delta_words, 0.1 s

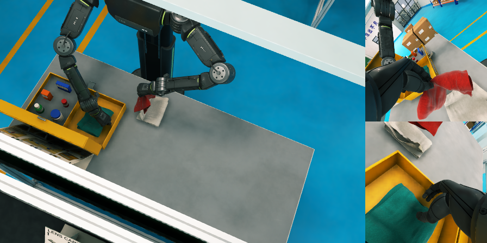R -322 1826 726, -30 95 13, 86 32 -39, 35, tips 13 15 104, 20 63 105, 5 62 105, -8 34 55, -18 32 50. L -95 1667 813, -4 100 1, 96 4 -29, 0, tips 15 -33 105, 19 -46 106, 7 -44 104, -8 -36 47, -18 -35 43. Base. Camera 1894, 6 93 37, 100 -6 0

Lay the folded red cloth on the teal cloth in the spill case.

R left 7 up 41 away 7 tipnear 2 cw 2 tipright 5 close 1t500500500i500500500m500500500r500500500l500500499 L left 3 near 1 tipaway 0t501474488i498512495m497509495r500500500l501501500 B500500500
